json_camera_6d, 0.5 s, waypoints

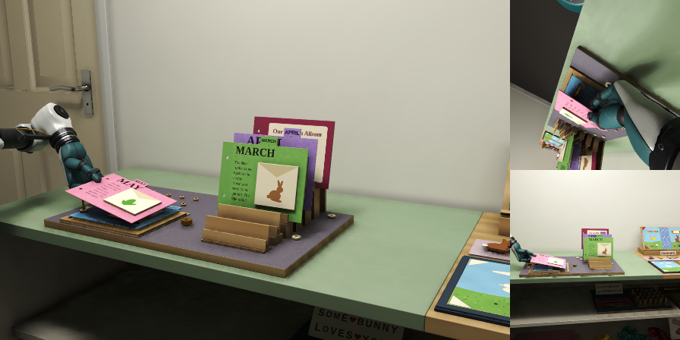R -361 28 1285, 79 23 -57, -8 96 28, 0, tips 17 40 124, 25 52 126, 8 51 124, -10 43 56, -20 38 54. Base. Camera 400, -1 -97 -23
{"arm": {"position": [-0.361, 0.028, 1.285], "rotation": [-0.607, 0.172, -0.775, -0.081, 0.958, 0.276], "gripper": 0.000, "thumb": [0.017, 0.040, 0.124], "index": [0.025, 0.052, 0.126], "middle": [0.008, 0.051, 0.124], "ring": [-0.010, 0.043, 0.056], "little": [-0.020, 0.038, 0.054]}, "base": [0.000, 0.000, 0.000]}

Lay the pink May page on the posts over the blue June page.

{"arm": {"position": [-0.361, 0.038, 1.288], "rotation": [-0.578, 0.121, -0.807, -0.085, 0.975, 0.207], "gripper": 0.000, "thumb": [0.019, 0.069, 0.111], "index": [0.020, 0.039, 0.120], "middle": [0.005, 0.040, 0.118], "ring": [-0.010, 0.042, 0.056], "little": [-0.020, 0.038, 0.054]}, "base": [0.000, 0.000, 0.000]}
